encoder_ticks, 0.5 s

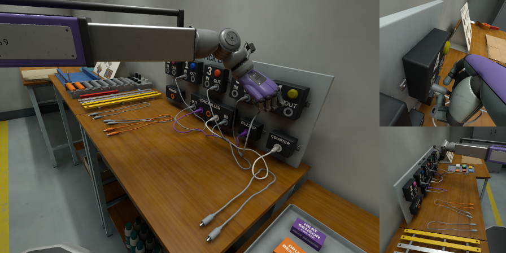R joints 23 91 212 -32 -57 88, 788 -385 180, 46 -2 -89, -5 -100 0, 6, tips 17 30 104, 18 66 105, 6 36 86, -9 31 77, -18 32 68. Torso joints 693. Base. Camera 232 -633 390, 61 65 -46, 75 -66 6
2308,3082,212,1689,1394,3055,6,17,30,104,18,66,105,6,36,86,-9,31,77,-18,32,68,693,0,0,2048

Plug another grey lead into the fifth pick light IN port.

2392,3090,161,1935,1460,2597,6,17,29,105,17,66,105,6,36,86,-9,31,78,-18,33,70,693,0,0,2048
